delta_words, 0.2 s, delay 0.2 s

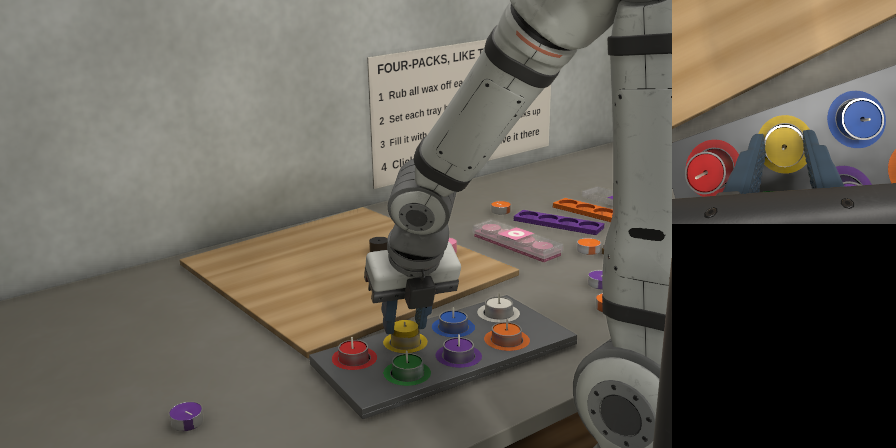R 64 479 913, -9 91 40, 98 0 21, 34. Base. Camera 529, -2 35 94, 100 6 0

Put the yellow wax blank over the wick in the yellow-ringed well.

R open 15 B500500500
